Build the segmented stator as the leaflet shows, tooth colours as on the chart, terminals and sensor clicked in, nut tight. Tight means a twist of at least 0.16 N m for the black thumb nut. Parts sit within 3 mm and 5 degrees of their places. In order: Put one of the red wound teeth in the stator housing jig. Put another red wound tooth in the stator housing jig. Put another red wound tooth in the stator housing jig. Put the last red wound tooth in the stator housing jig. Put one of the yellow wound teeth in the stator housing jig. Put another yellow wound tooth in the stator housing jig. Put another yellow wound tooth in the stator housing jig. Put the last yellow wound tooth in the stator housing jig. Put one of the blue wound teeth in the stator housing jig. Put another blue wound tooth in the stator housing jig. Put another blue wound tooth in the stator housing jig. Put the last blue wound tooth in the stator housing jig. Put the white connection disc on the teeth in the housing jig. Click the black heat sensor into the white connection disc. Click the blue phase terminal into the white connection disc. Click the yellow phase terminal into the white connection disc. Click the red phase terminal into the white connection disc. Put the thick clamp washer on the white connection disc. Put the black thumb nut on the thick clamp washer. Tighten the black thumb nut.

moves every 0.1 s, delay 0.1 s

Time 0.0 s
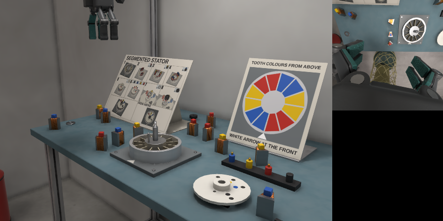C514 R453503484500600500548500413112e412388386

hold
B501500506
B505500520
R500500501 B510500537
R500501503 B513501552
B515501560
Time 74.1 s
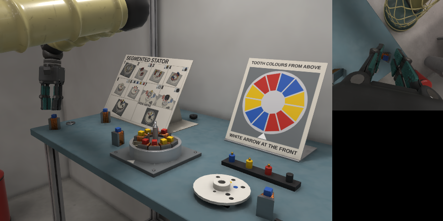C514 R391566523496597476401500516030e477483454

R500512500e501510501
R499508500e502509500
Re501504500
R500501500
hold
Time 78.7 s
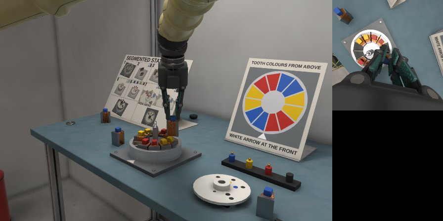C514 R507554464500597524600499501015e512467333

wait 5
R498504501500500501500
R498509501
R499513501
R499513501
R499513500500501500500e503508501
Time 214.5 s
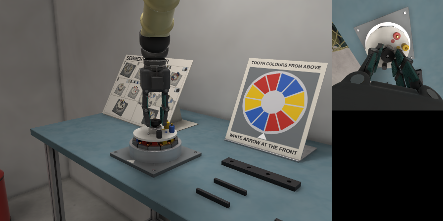C514 R494559460500600499600500499033e501434361

R500500503500554500500
R500500503500555500500e485479517
R500500503500556499500
R500500503500556499500e481476521
R501500503500556499500
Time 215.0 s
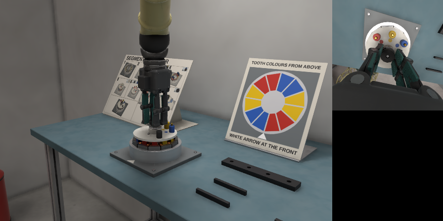C514 R493559460499600499551500414033e492422370

R501500503500556499500e476475526
R501500502500556499500
R501500502500555499500e471476530
R501500502500556499500
R501500502500556499500e469479534
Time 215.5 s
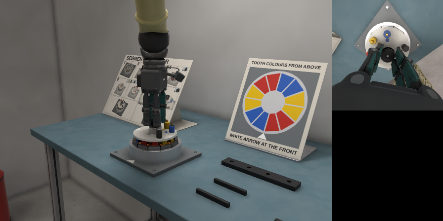C514 R493559461499600500442500419033e478410384

R501500502499556500500
R501500501499556500500
R501500501499556499500e467486535
R500500501499555499500
R500500501499552499500
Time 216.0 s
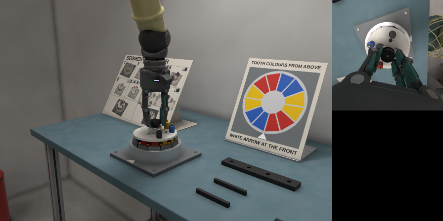C514 R494559461499600500400499500033e462402401

R500500500500546499500e474494528
R500500500500540499500e475496526
R500499500500527500500e477497524
R500499501499511500500
hold
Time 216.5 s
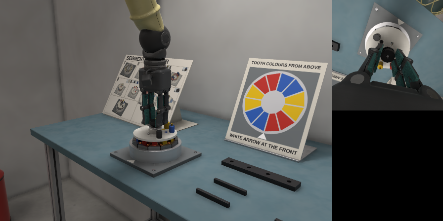C514 R494559461499600500417500556033e450400413

R500499501500500499500
hold
hold
R500499501500500500514
R500499501500500500509
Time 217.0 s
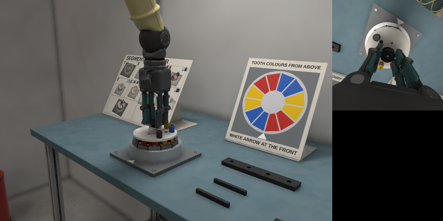C514 R494559461499600500418500557034e450400413

hold
R499500500
R499500500500499499500
R499500499500483500500e510501490
R499500500500460500500
